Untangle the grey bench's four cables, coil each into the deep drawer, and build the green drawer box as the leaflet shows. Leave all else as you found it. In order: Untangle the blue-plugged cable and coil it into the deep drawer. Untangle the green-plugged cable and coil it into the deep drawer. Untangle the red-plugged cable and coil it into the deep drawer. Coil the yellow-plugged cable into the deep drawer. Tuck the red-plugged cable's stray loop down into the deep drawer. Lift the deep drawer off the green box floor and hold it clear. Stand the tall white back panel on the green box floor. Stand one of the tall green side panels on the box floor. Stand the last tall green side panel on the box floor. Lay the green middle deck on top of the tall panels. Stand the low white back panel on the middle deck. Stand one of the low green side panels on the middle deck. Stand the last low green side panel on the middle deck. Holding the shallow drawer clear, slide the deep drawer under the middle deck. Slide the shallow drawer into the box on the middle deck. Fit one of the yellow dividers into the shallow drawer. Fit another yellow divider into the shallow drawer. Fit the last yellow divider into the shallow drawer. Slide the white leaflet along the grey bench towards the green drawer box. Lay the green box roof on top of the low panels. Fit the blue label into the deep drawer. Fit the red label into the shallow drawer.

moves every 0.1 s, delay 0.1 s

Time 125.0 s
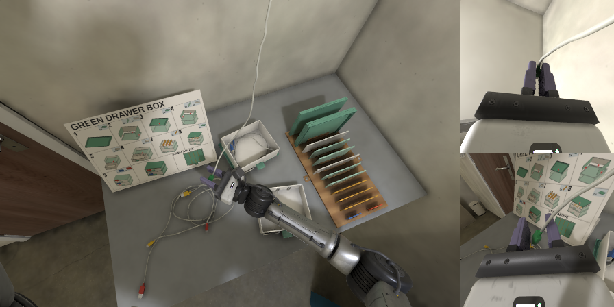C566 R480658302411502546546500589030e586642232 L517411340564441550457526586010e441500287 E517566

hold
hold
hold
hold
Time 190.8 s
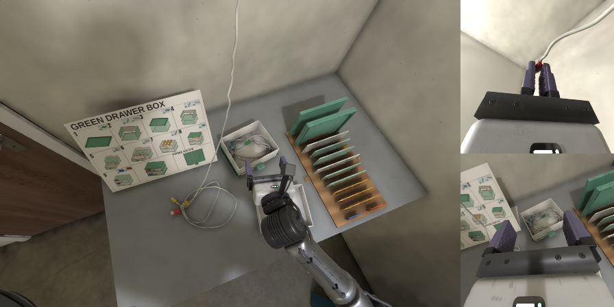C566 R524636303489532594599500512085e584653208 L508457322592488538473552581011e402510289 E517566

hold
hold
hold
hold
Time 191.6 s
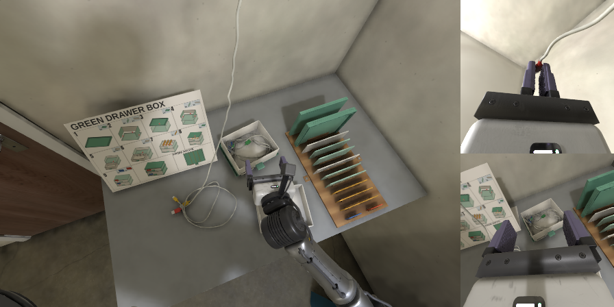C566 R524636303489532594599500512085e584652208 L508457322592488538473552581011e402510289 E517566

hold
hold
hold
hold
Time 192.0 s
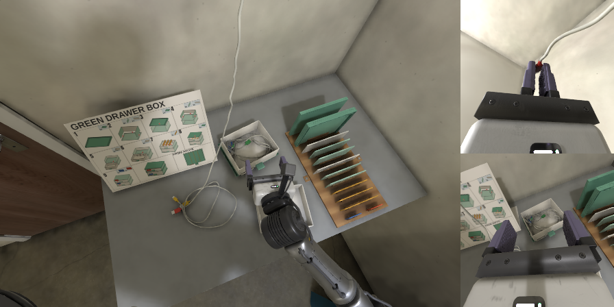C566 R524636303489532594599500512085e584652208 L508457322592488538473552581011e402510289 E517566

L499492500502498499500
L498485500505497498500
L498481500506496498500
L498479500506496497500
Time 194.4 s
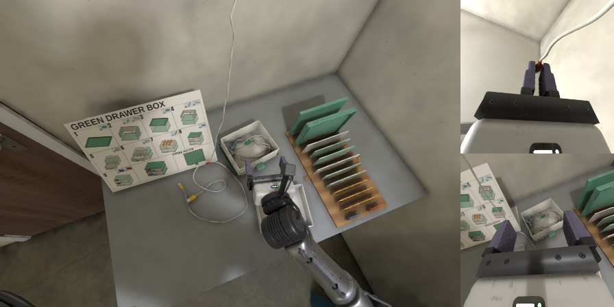C566 R524636303489532594599500512085e584653207 L505427323580463548461530587011e410499282 E517566

hold
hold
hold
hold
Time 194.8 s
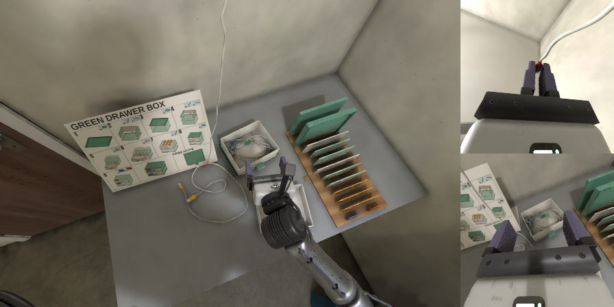C566 R524636303489532594599500512085e584653207 L505427323580463548461530587011e410499282 E517566

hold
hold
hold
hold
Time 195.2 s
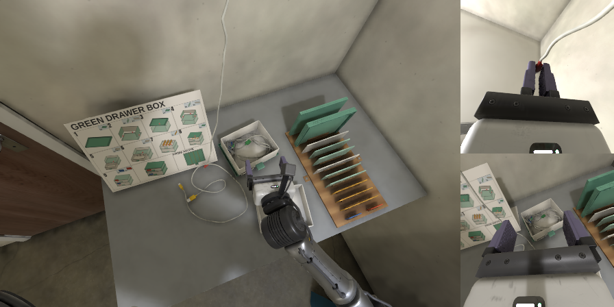C566 R524636303489532594599500512085e584653207 L505427323580463548461530587011e410499282 E517566

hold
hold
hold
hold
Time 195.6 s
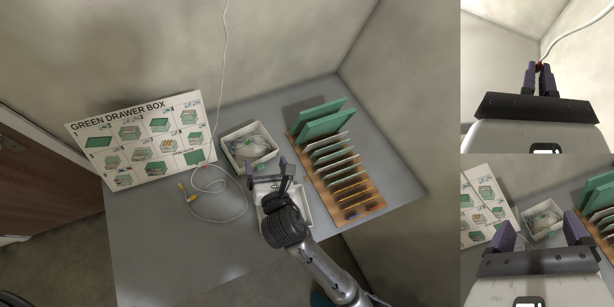C566 R524636303489532594599500512085e584653207 L505427323580463548461530587011e410499282 E517566

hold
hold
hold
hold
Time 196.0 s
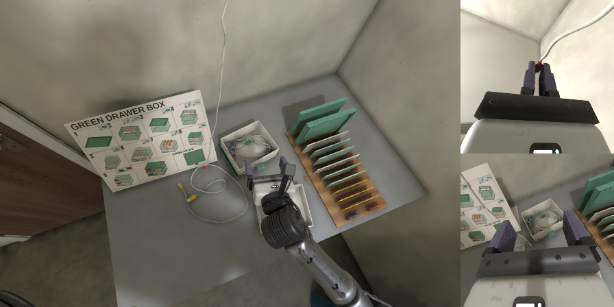C566 R524636303489532594599500512085e584653207 L505427323580463548461530587011e410499282 E517566

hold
L497500491e493497493
L494500481e487496489
L490499475e484497488
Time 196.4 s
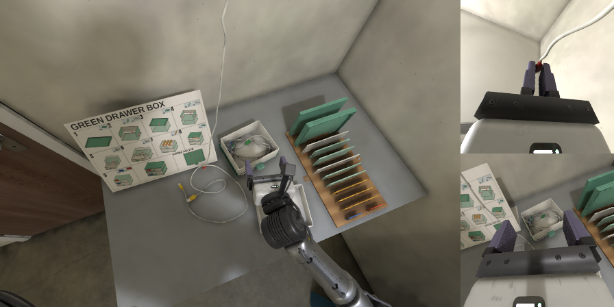C566 R524636303489532594599500512085e584653207 L504427321580463548461530587011e409498281 E517566

L489500473e484498488
L490500470e484498488
L490500470e484498488
L489500471e485499488
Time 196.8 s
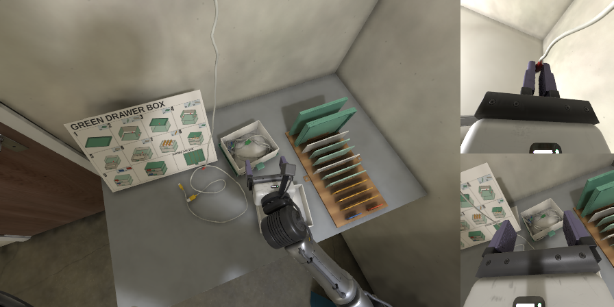C566 R524636303489532594599500512085e584652208 L500427309580463548461530587011e402497275 E517566

L489500471e488502493
L490500471e491504498
L490500472e491503497
L492500477e494503498
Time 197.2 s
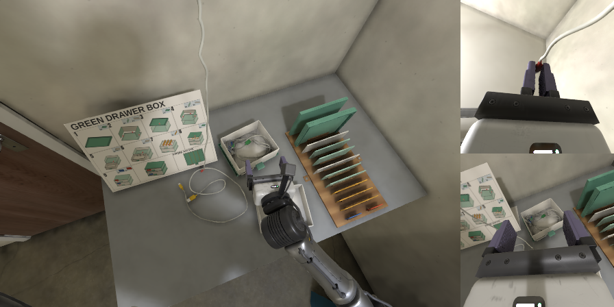C566 R524636303489532594599500512085e584652207 L495427297580463548461530587011e397498272 E517566

L494500482e497503502
L496500491e499502504
Le500501502
hold
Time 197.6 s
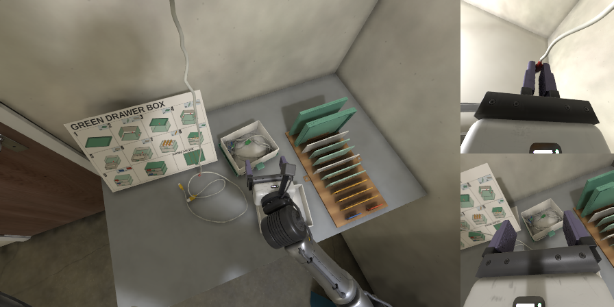C566 R524636303489532594599500512085e584652207 L492427289580463548461530587011e395499272 E517566

hold
hold
hold
hold
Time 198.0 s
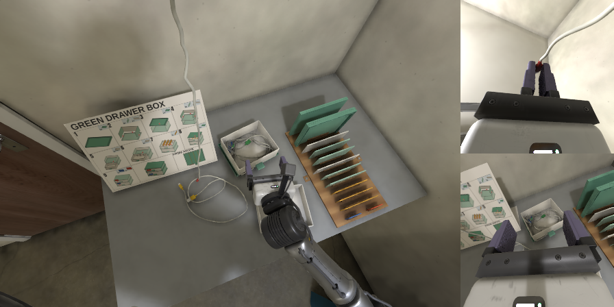C566 R524636303489532594599500512085e584653207 L492427289580463548461530587011e395499272 E517566

hold
hold
hold
hold
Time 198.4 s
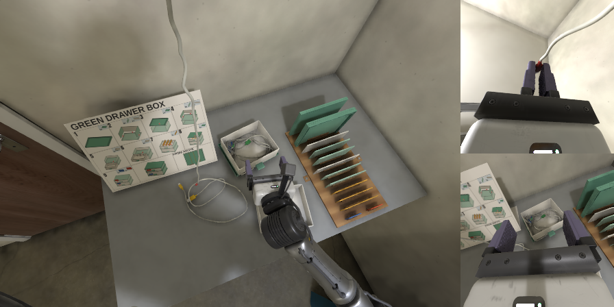C566 R524636303489532594599500512085e584653208 L492427289580463548461530587011e395499272 E517566

hold
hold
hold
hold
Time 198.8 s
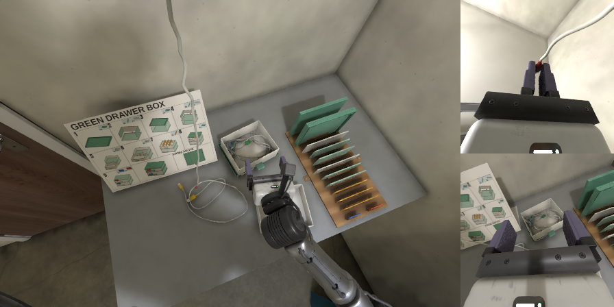C566 R524636303489532594599500512085e584653208 L492427289580463548461530587011e395499272 E517566

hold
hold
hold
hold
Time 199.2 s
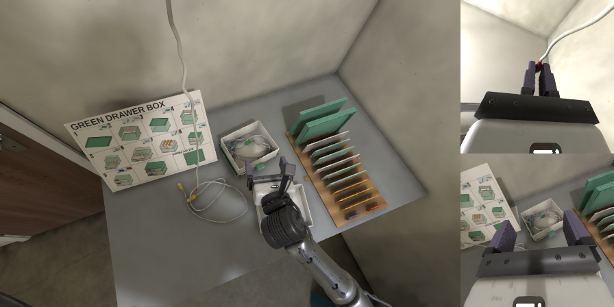C566 R524636303489532594599500512085e584653207 L492427289580463548461530587011e395499272 E517566

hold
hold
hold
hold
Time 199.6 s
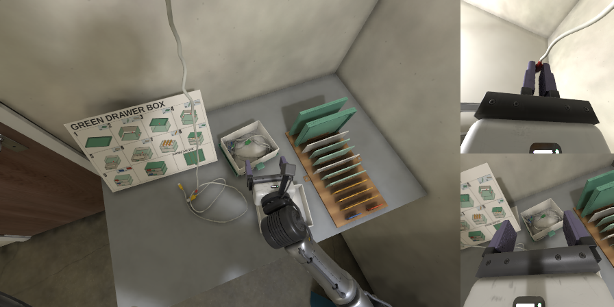C566 R524636303489532594599500512085e584653207 L492427289580463548461530587011e395499272 E517566

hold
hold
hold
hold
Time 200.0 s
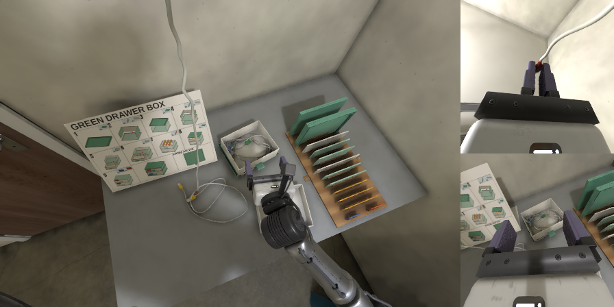C566 R524636303489532594599500512085e584653207 L492427289580463548461530587011e395499272 E517566

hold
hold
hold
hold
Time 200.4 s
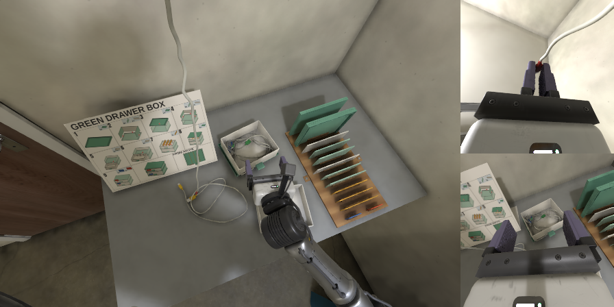C566 R524636303489532594599500512085e584653207 L492427289580463548461530587011e395499272 E517566

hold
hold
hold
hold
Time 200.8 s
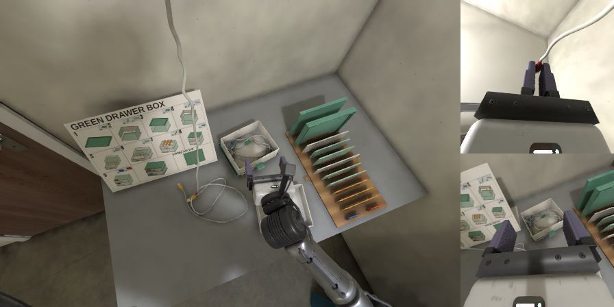C566 R524636303489532594599500512085e584653208 L492427289580463548461530587011e395499272 E517566

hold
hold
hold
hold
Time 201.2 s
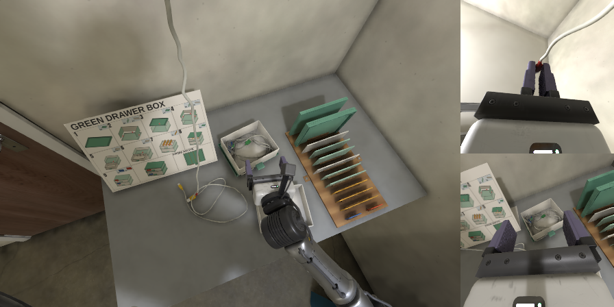C566 R524636303489532594599500512085e584653207 L492427289580463548461530587011e395499272 E517566

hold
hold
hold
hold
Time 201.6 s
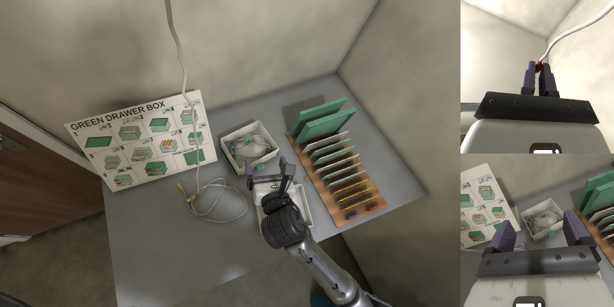C566 R524636303489532594599500512085e584653207 L492427289580463548461530587011e395499272 E517566

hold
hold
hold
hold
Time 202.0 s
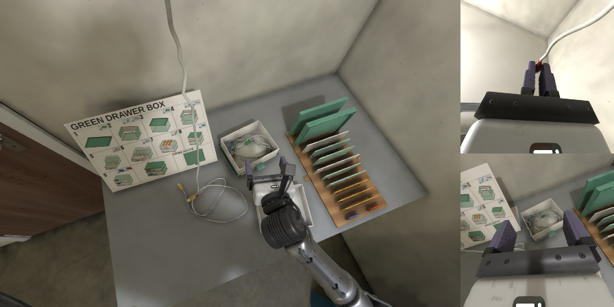C566 R524636303489532594599500512085e584653207 L492427289580463548461530587011e395499272 E517566

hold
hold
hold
L506496508502499498500
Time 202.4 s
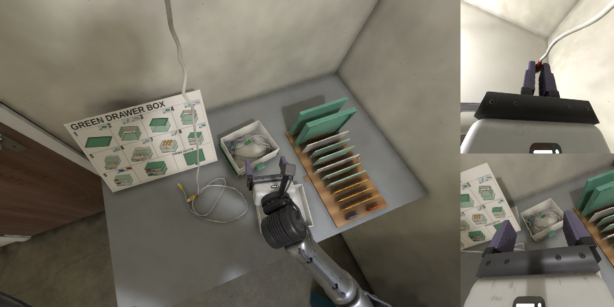C566 R524636303489532594599500512085e584653207 L492427289580463548461530587011e395499272 E517566

L511493517503498496500
L514492523503497494500
L515490525504496493500
L516488525504496493500
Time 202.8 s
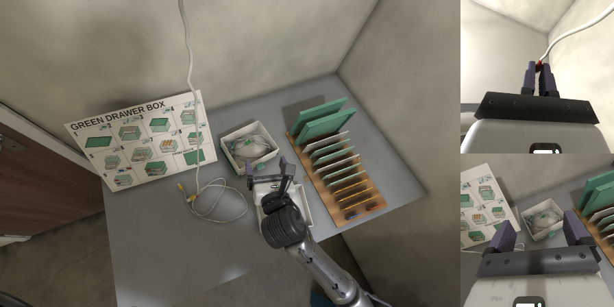C566 R524636303489532594599500512085e584653207 L496424295576458549460529587011e400498275 E517566

L516485524505496493500
L514482523505495492500
L513479521505495492500
L511476518506495491500
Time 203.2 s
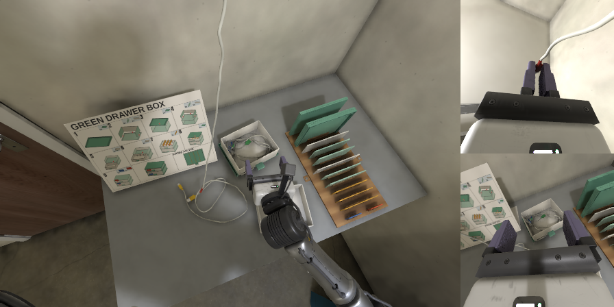C566 R524636303489532594599500512085e584653207 L503418306568447550458527586011e411498280 E517566

L510475515506495491500
L507478512505496493500
L505483508503497494500
L502490504
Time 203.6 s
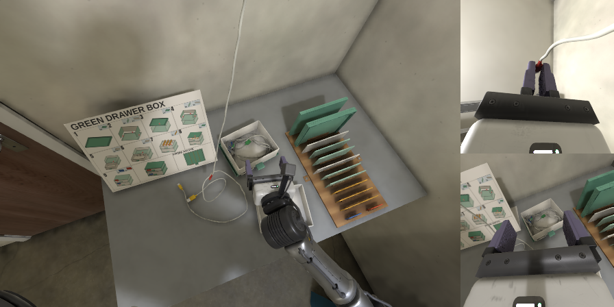C566 R524636303489532594599500512085e584653207 L507408313558435550455525586011e424496283 E517566

L501497501501499499500
hold
hold
hold
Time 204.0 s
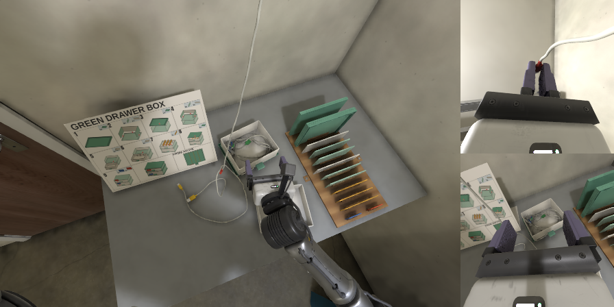C566 R524636303489532594599500512085e584653207 L508406314555433550454525585011e427496283 E517566

hold
hold
hold
hold
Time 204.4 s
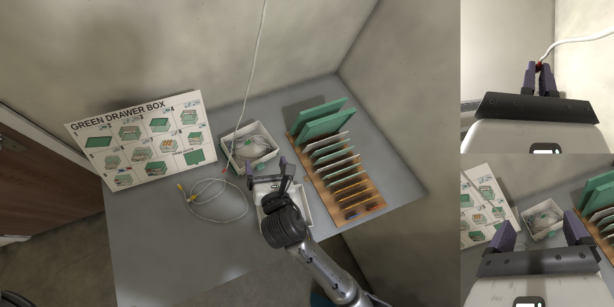C566 R524636303489532594599500512085e584653208 L508406314555433550454525585011e427496283 E517566

hold
hold
hold
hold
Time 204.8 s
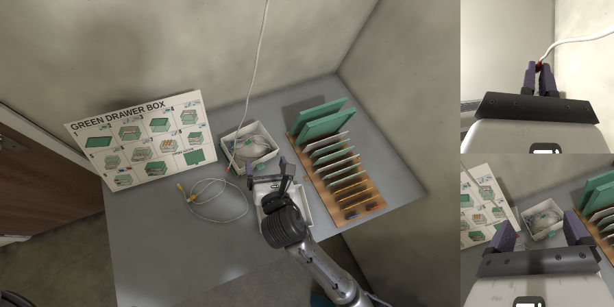C566 R524636303489532594599500512085e584653208 L508406314555433550454525585011e427496283 E517566

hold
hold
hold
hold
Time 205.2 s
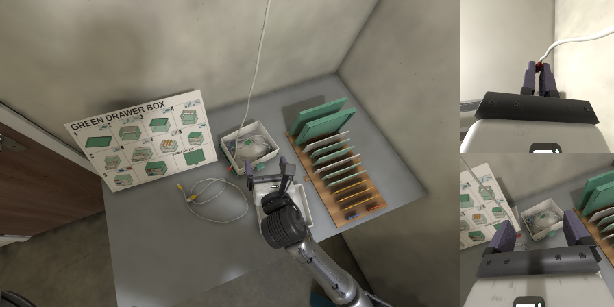C566 R524636303489532594599500512085e584653208 L508406314555433550454525585011e427496283 E517566

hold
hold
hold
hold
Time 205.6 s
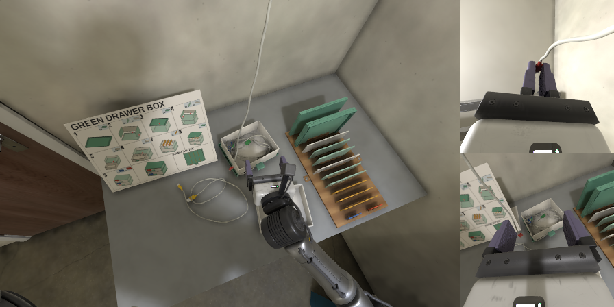C566 R524636303489532594599500512085e584653208 L508406314555433550454525585011e427496283 E517566

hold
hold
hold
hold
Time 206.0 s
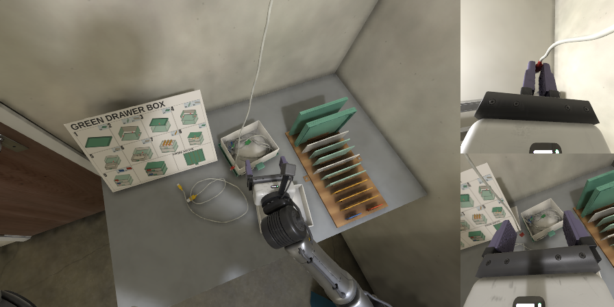C566 R524636303489532594599500512085e584653207 L508406314555433550454525585011e427496283 E517566

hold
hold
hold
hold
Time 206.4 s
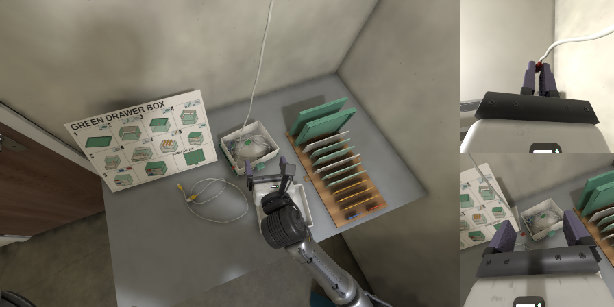C566 R524636303489532594599500512085e584653207 L508406314555433550454525585011e427496283 E517566

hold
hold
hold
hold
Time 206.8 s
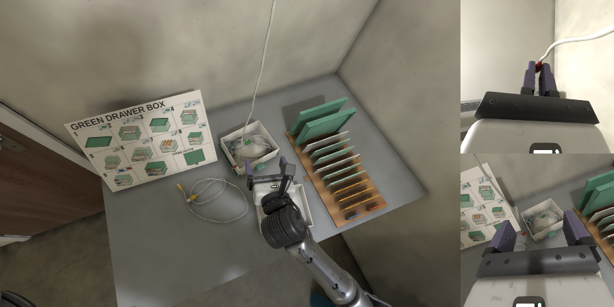C566 R524636303489532594599500512085e584653207 L508406314555433550454525585011e427496283 E517566

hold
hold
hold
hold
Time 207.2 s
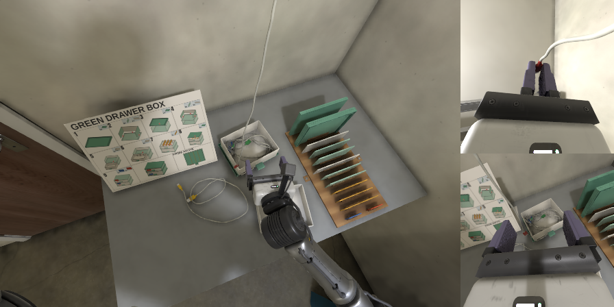C566 R524636303489532594599500512085e584653207 L508406314555433550454525585011e427496283 E517566

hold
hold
L502499510
L504497520
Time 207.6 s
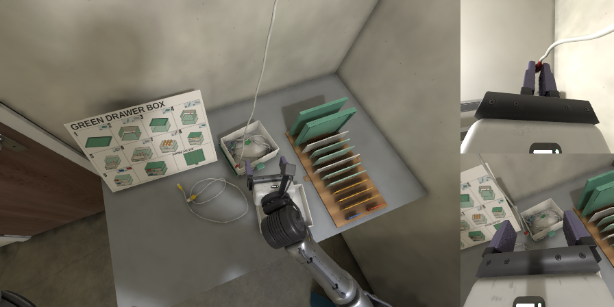C566 R524636303489532594599500512085e584653208 L508406314555433550454525585011e427496283 E517566

L506497531
L508497537
L509497540
L508496537
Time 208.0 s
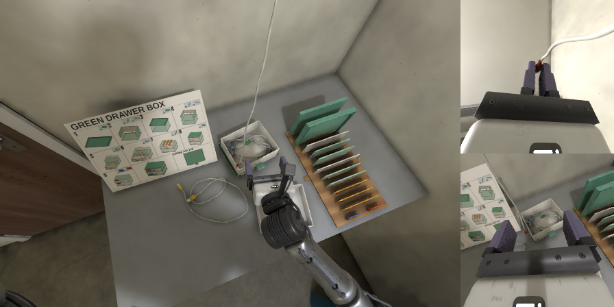C566 R524636303489532594599500512085e584653207 L511404327555433550454525585011e434496284 E517566

L506497529
L503497519
L501498509
hold
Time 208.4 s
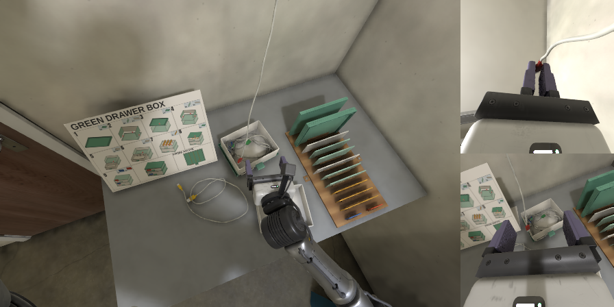C566 R524636303489532594599500512085e584653207 L513403339555433549454525585011e445494281 E517566

L500500500
hold
hold
hold
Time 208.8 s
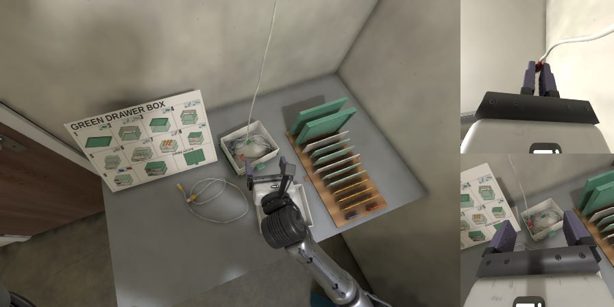C566 R524636303489532594599500512085e584653207 L513403340555433550454525585011e446494280 E517566

hold
hold
hold
hold
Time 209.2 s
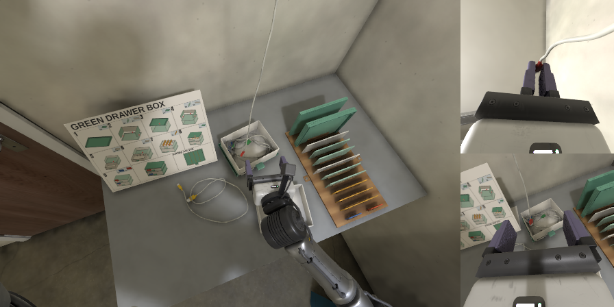C566 R524636303489532594599500512085e584653208 L513403340555433550454525585011e446494280 E517566

hold
hold
hold
hold
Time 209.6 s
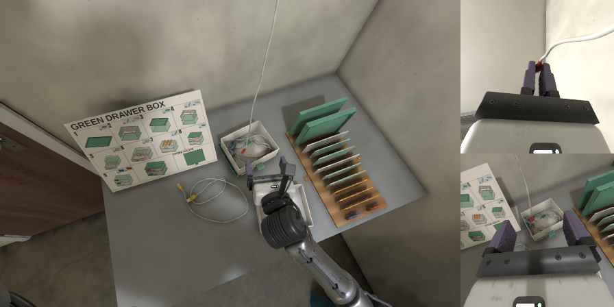C566 R524636303489532594599500512085e584653208 L513403340555433550454525585011e446494280 E517566

hold
hold
hold
hold
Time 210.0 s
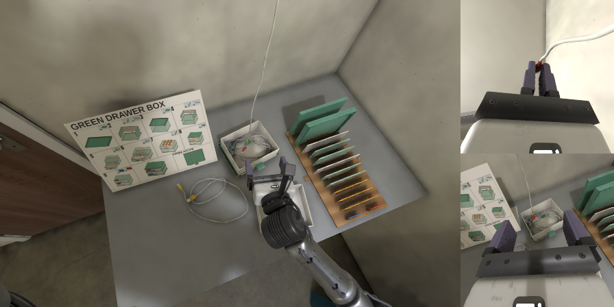C566 R524636303489532594599500512085e584653208 L513403340555433550454525585011e446494280 E517566

hold
hold
hold
R500501501
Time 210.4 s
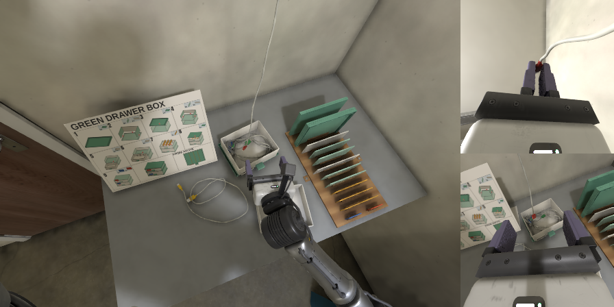C566 R524636303489532594599500512085e584653207 L513403340555433550454525585011e446494280 E517566

R497507506
R493513513
R489520519
R487525523
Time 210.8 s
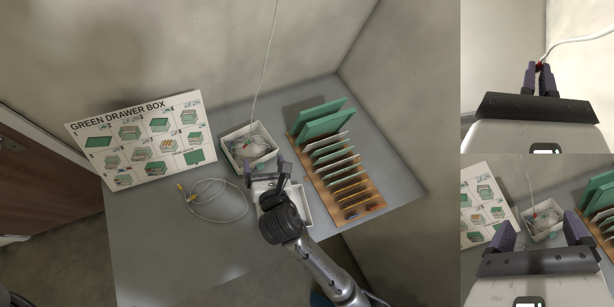C566 R523639306489532594599500512085e582653209 L513403340555433550454525585011e446494280 E517566

R486526524e479505509
R487525523
R490520517
R493514512
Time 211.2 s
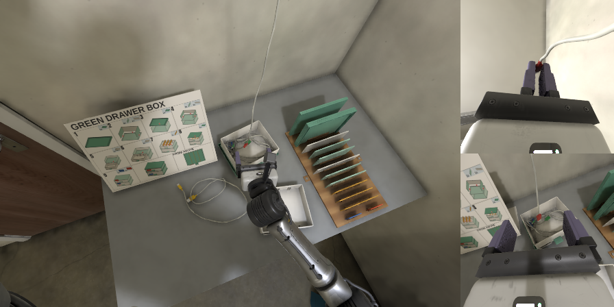C566 R517650316489532594599500512085e574655213 L513403340555433550454525585011e446494280 E517566

R496507506
hold
hold
hold
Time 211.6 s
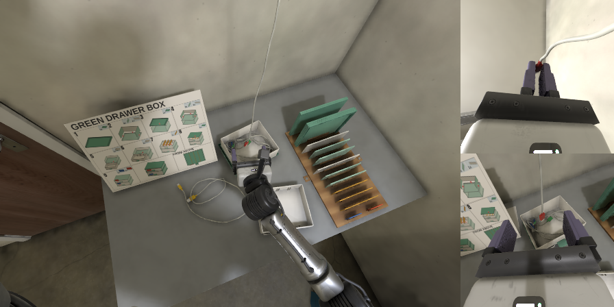C566 R515653320489532594599500512085e571655215 L513403340555433550454525585011e446494280 E517566

R500500501500500500485
R500500509
R500500518
R500499528
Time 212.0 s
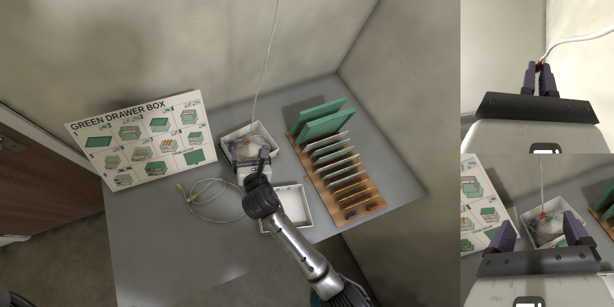C566 R515653321489532594599500512085e571655216 L513403340555433550454525585011e446494280 E517566

R499500534500500500460
R498500535500500500460
R497500532500500500468
R498500525
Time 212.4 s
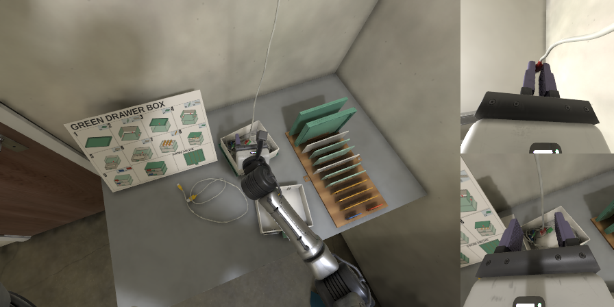C566 R514653335489532594599500512053e568651227 L513403340555433550454525585011e446494280 E517566

R499500517
R499500508
hold
hold
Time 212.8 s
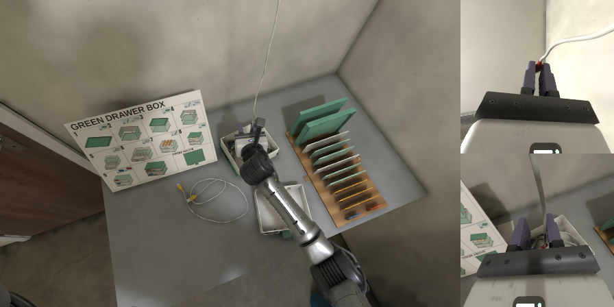C566 R514653343489532594599500512030e566648233 L513403340555433550454525585011e446494280 E517566

R501500500500500500470
hold
hold
hold
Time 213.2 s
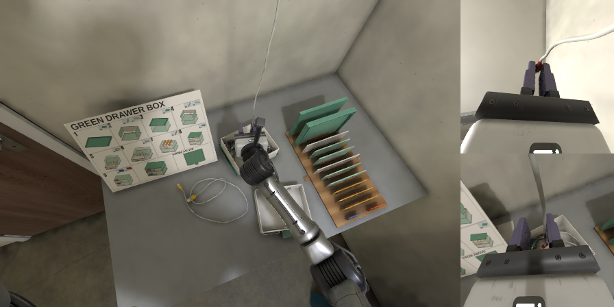C566 R514653343489532594599500512030e566648233 L513403340555433550454525585011e446494280 E517566

hold
hold
hold
hold
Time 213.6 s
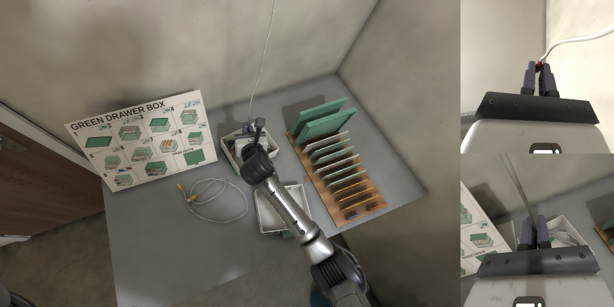C566 R514653343489532594599500512003e566648233 L513403340555433550454525585011e446494280 E517566

hold
hold
R500500500500500500509
hold
